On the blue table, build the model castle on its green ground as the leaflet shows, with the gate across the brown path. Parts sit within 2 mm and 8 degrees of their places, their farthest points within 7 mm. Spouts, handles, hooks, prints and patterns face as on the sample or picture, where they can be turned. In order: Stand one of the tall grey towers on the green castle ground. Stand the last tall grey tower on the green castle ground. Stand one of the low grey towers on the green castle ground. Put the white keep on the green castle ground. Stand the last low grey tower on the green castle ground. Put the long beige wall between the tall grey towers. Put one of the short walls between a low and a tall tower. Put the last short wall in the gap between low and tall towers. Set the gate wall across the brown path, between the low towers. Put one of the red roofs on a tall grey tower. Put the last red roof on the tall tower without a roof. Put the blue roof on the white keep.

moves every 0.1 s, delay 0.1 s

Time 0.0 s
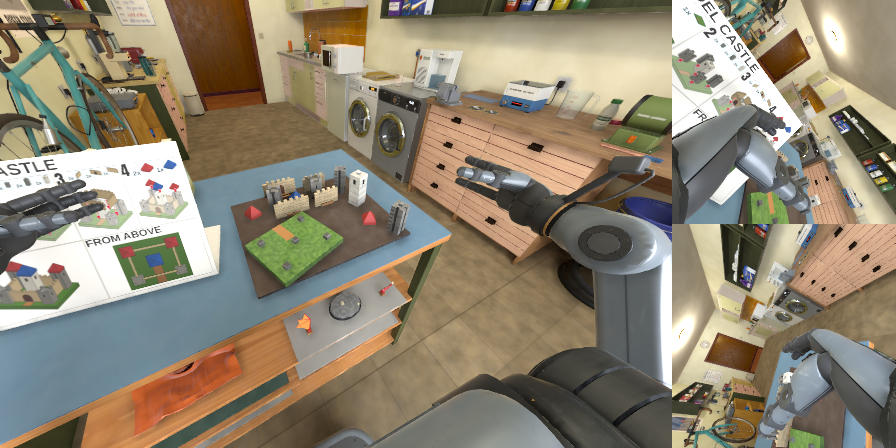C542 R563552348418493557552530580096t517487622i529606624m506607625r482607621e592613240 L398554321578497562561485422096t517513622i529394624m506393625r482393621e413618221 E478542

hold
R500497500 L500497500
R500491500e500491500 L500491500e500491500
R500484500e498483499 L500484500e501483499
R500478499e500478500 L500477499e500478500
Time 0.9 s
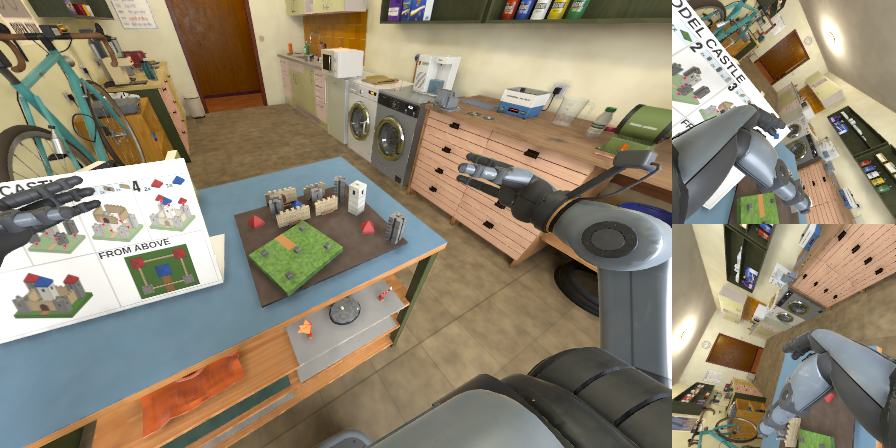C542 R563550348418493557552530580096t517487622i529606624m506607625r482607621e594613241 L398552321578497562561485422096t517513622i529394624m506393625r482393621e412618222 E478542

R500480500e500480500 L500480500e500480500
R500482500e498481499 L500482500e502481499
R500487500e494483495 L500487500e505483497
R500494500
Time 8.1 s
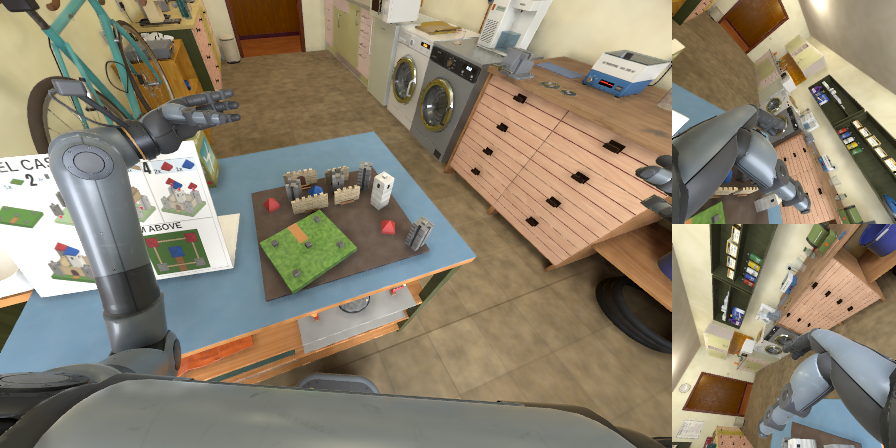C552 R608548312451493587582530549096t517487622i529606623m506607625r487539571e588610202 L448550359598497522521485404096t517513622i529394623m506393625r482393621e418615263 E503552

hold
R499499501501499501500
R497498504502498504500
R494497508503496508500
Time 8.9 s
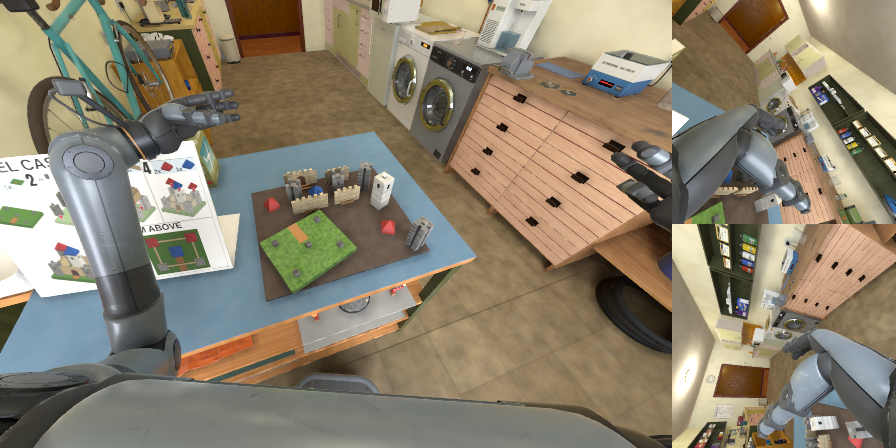C552 R602544319443471577564543564096t517487622i529606623m506607625r487540567e590612210 L448550359598497522521485404096t517513622i529394623m506393625r482393621e418615263 E503552

R481488526508484526500e507506527
R480486530507482530500e507505531
R481484533506481535500e505504536
R483483537505480540500e504503540
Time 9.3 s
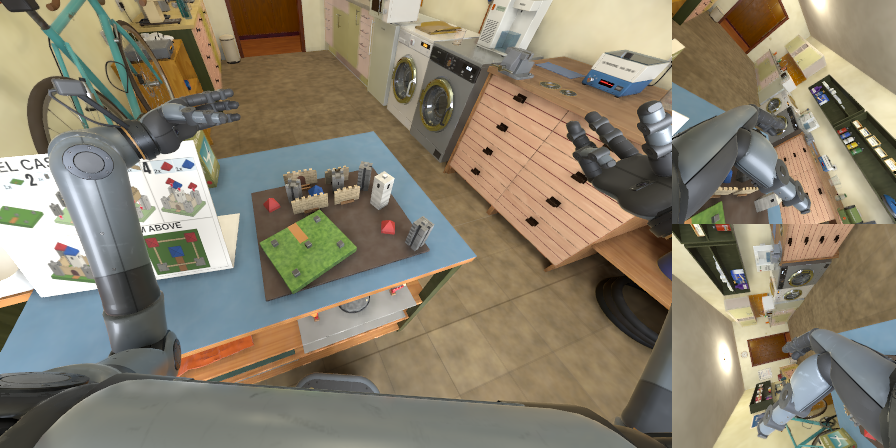C552 R594536331447437556520555581096t517487622i529606623m506607625r487540567e593614224 L448550359598497522521485404096t517513622i529394623m506393625r482393621e418615263 E503552

R487484544503478545500e502502544
R489487551499477549500e499500548
R487493559495476552500e497497549
R480501568490476553500e496494550
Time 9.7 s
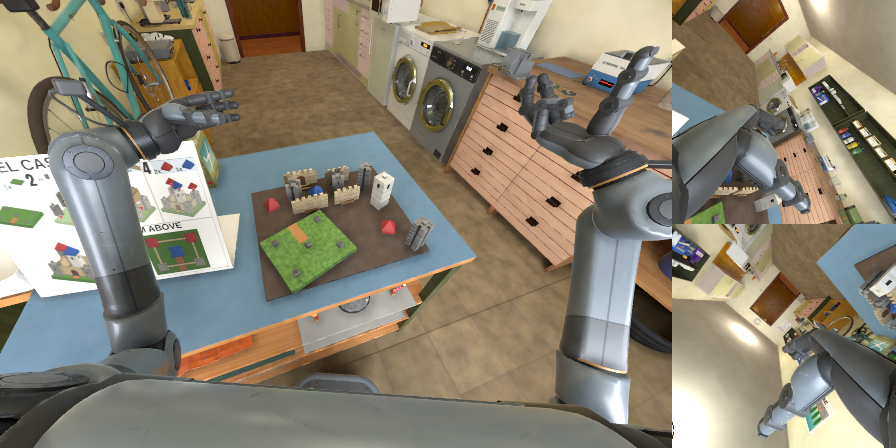C552 R589529353487411545452545575096t517487622i529606623m506607625r487540567e593614245 L448550359597497522521485404096t517513622i529394623m506393625r482393621e418615263 E503552

R471509575485475552500e494490551
R461519580480476552500e493486551
R455531584473478554500
R456543584467482557500
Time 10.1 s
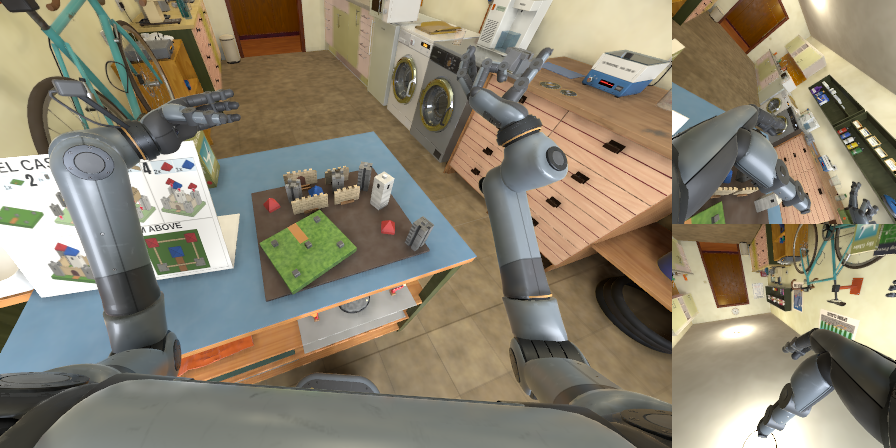C552 R575538389530438572409503540096t517487622i529606623m506607625r487540567e588609268 L448550359597497522521485404096t517513622i529394623m506393625r482393621e418615263 E503552

R459552576463488558500
R459560563462494555500
R457563548461499551500e482476536
R453563534461504546500e484474533
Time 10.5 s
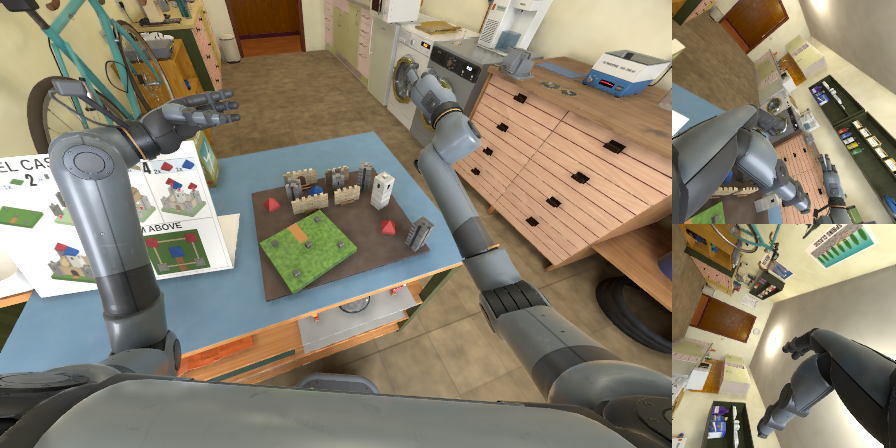C552 R557566419540519590424452544096t517487622i529606623m506607625r487540567e578599286 L448550359597497522521485404096t517513622i529394623m506393625r482393621e418615262 E503552

R453561521462508541500e482473530
R455557510464512535500e480474527
R460550500466516529500e479473525
R465542492468519524500e479472522
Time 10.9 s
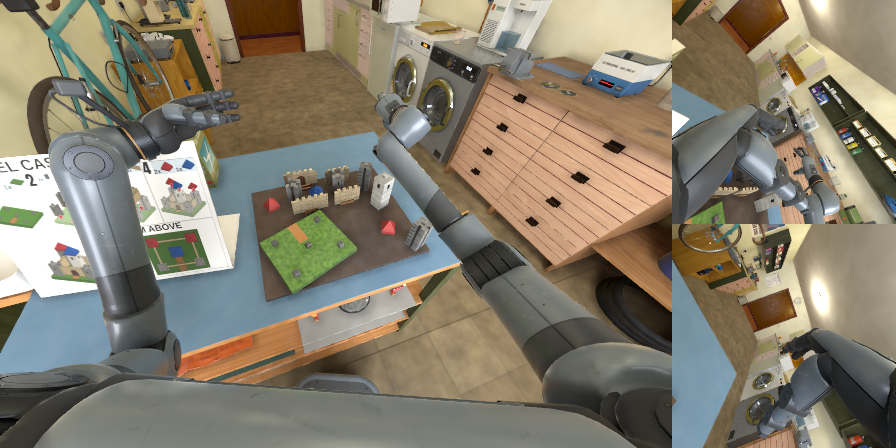C552 R537593423526579555463455582096t517487622i529606623m506607625r487540567e569588298 L448550359597497522521485404096t517513622i529394623m506393625r482393621e418615263 E503552

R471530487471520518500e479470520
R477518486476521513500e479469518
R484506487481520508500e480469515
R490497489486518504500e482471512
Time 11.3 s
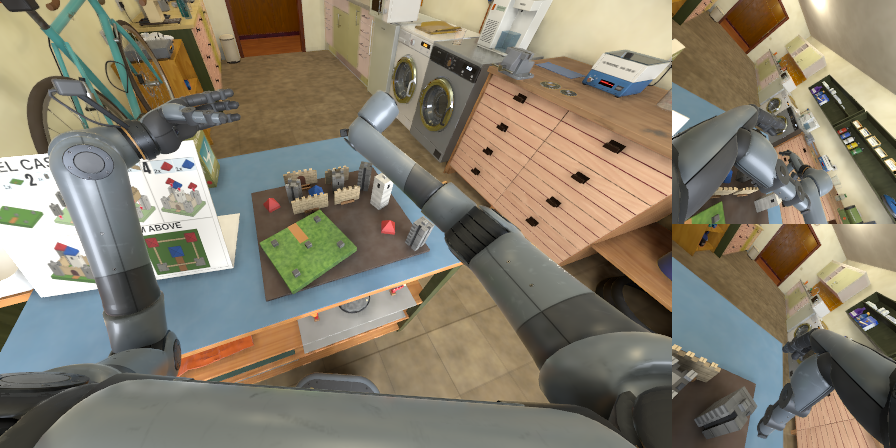C552 R526603416518597515499485599096t517487622i529606623m506607625r487540567e560575306 L448550359597497522521485404096t517513622i529394623m506393625r482393621e418615263 E503552

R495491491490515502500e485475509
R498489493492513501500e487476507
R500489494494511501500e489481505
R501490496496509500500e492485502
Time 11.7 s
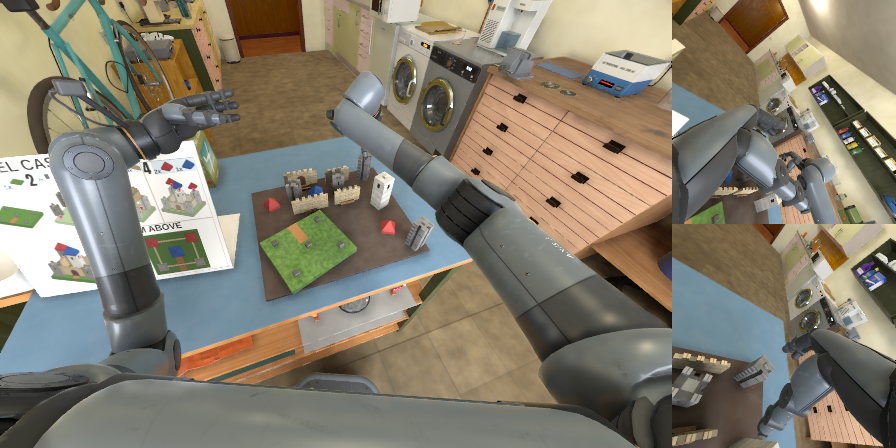C552 R525599412517599499520498598096t517487622i529606623m506607625r487540567e554565309 L448550359598497522521485404096t517513622i529394623m506393625r482393621e418615263 E503552

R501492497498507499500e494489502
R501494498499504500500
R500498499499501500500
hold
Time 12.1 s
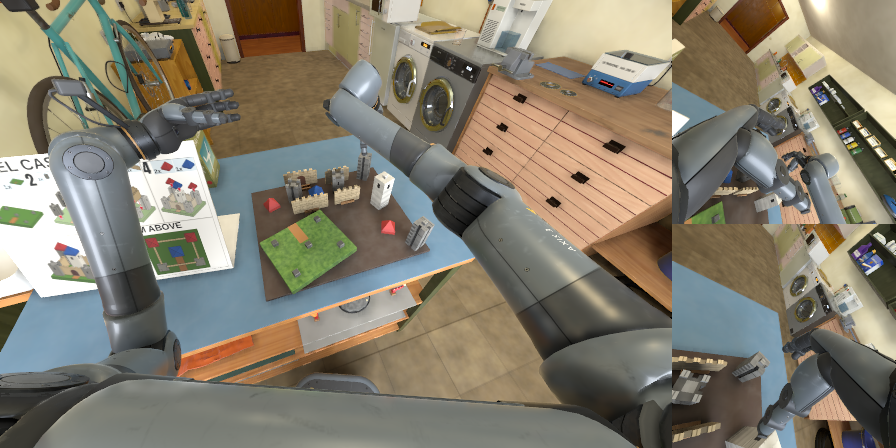C552 R525597411517598495527500596096t517487622i529606623m506607625r487540567e553562310 L448550359598497522521485404096t517513622i529394623m506393625r482393621e418615263 E503552

hold
R500510499500497500500t500501500i500499500m500499500
R499521499501495500500t500506502i499494501m500493500
R500528500501494500500t500512502i499489501m500488500
